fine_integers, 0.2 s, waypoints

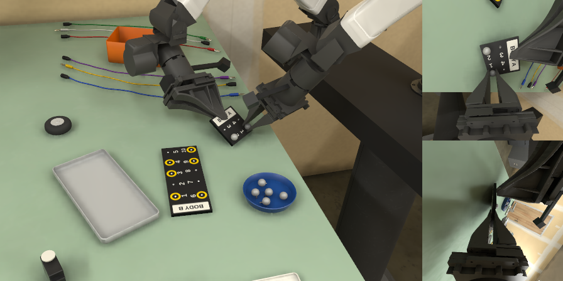R 447 -68 34, -16 86 -49, -25 45 86, 5. L 401 -33 24, 27 -44 -86, 31 -81 51, 13. Camera 776 644 563, -32 -73 -60, -93 38 3
44659,-6794,3400,4668,-26590,-15785,532,40063,-3274,2363,25759,5100,2496,1286

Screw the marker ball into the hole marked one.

44680,-6784,3407,4652,-26593,-15772,0,40060,-3265,2358,25866,4699,2601,1186
